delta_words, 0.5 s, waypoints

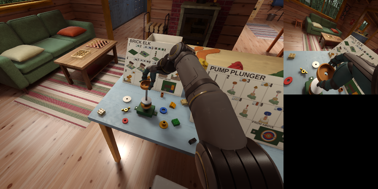R 25 357 444, -29 95 -11, -34 0 94, 49, tips 13 8 105, 20 71 106, 5 70 105. Base. Head 22 44. Camera 1342, 0 69 72, 100 0 0

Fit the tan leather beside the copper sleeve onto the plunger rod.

R right 2 down 8 away 2 close 15t501509500i500496500m500495499 B500500500 E503504
